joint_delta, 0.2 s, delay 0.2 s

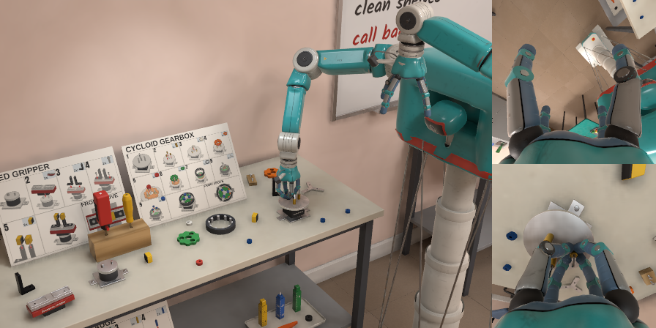R joints 60 70 -108 94 -100 39 -31, 365 -439 72, 0 0 -100, -30 -95 0, 4, tips 0 -9 121, 8 0 121, 0 8 121, -9 0 121. L joints 111 42 -63 85 -65 109 -16, 409 93 607, 0 0 -100, 0 -100 0, 126, tips 0 73 123, 73 0 123, 0 -73 123, -73 0 123. Torso joints 626. Base. Camera 1492 1047 1151, -48 -75 -45, -84 54 -1

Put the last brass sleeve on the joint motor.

R499498500499499499501504t500498500i502500500m500502500r498500500 L500499500499500500499500 B500500500
